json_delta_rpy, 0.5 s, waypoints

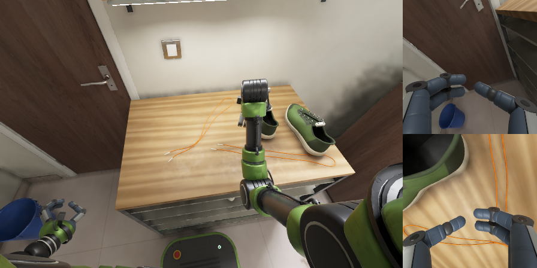R 568 -269 974, 0 0 -100, -91 42 0, 13, tips 0 -16 129, 12 14 131, -12 15 131. L 351 461 888, 92 24 -30, 0 -79 -62, 13, tips 0 16 129, 12 -15 131, -12 -15 131. Base. Camera 106 -11 1544, 59 -9 -80, -15 -99 0

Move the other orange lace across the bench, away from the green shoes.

{"right": {"position": {"x": 191.0, "y": -4.9, "z": -32.3}, "rotation": {"roll": 0.2, "pitch": 0.0, "yaw": 2.5}, "grip": 0.11, "thumb": {"thumb_x": 0.0, "thumb_y": -0.5, "thumb_z": -0.2}, "index": {"index_x": 0.0, "index_y": 0.1, "index_z": -0.1}, "middle": {"middle_x": 0.0, "middle_y": 0.1, "middle_z": -0.1}}, "left": {"position": {"x": 0.1, "y": 0.0, "z": -0.4}, "grip": 0.11, "thumb": {"thumb_x": 0.0, "thumb_y": 0.2, "thumb_z": 0.1}, "index": {"index_x": 0.0, "index_y": -0.3, "index_z": 0.1}, "middle": {"middle_x": 0.0, "middle_y": -0.3, "middle_z": 0.1}}, "base": {"forward": 0.1, "left": 0.0, "turn_left": 0.0}}
